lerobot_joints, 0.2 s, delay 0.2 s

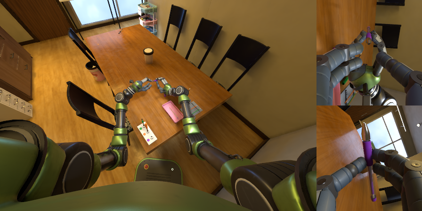R joints -12 22 78 46 -63 -33, 732 67 133, 69 71 10, 18 -30 93, 5, tips 0 -11 145, 12 11 146, -12 10 146. L joints 8 7 98 105 -51 87, 669 122 164, 71 -63 -33, 18 -28 94, 18, tips 0 18 146, 12 -17 146, -12 -17 146. Torso joints 519. Base. Camera 104 7 741, 54 5 -84, 9 -100 0
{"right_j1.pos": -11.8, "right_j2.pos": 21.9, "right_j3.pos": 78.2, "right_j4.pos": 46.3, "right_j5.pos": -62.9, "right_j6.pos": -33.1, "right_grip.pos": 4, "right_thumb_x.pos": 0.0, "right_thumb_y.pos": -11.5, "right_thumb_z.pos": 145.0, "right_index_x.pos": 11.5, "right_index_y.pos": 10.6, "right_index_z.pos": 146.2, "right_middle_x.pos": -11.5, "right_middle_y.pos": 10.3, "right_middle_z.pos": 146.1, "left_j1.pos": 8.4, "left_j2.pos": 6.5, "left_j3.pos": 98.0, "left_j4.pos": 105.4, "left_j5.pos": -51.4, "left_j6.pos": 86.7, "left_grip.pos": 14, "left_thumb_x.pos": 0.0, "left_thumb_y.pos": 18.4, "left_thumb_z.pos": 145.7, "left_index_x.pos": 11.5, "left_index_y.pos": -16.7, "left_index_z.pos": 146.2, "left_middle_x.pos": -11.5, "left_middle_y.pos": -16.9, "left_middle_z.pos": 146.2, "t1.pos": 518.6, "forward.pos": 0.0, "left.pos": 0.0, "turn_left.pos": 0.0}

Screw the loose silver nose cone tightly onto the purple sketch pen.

{"right_j1.pos": -11.8, "right_j2.pos": 21.9, "right_j3.pos": 78.2, "right_j4.pos": 46.3, "right_j5.pos": -62.9, "right_j6.pos": -33.1, "right_grip.pos": 0, "right_thumb_x.pos": 0.0, "right_thumb_y.pos": 4.3, "right_thumb_z.pos": 138.1, "right_index_x.pos": 11.5, "right_index_y.pos": -1.8, "right_index_z.pos": 140.9, "right_middle_x.pos": -11.5, "right_middle_y.pos": -0.9, "right_middle_z.pos": 141.0, "left_j1.pos": 5.8, "left_j2.pos": 9.3, "left_j3.pos": 93.3, "left_j4.pos": 106.4, "left_j5.pos": -49.4, "left_j6.pos": 84.1, "left_grip.pos": 14, "left_thumb_x.pos": 0.0, "left_thumb_y.pos": 18.1, "left_thumb_z.pos": 144.9, "left_index_x.pos": 11.5, "left_index_y.pos": -16.6, "left_index_z.pos": 146.3, "left_middle_x.pos": -11.5, "left_middle_y.pos": -16.8, "left_middle_z.pos": 146.2, "t1.pos": 518.6, "forward.pos": 0.0, "left.pos": 0.0, "turn_left.pos": 0.0}
